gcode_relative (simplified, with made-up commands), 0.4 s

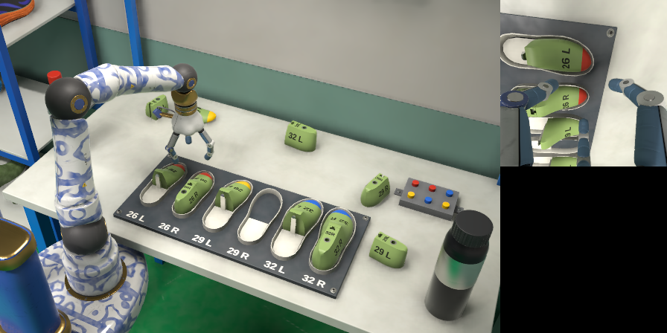R 448 -75 102, 4 0 -100, 91 -42 3, 86, tips 0 -51 147, 44 25 147, -44 26 147. Base. Camera -652 -771 1156, 69 32 -65, 42 -91 1

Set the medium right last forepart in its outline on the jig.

G91 G1 X86.9 Y58.9 Z1.2 A1.5 B-1.5 C-17.1 S86.5
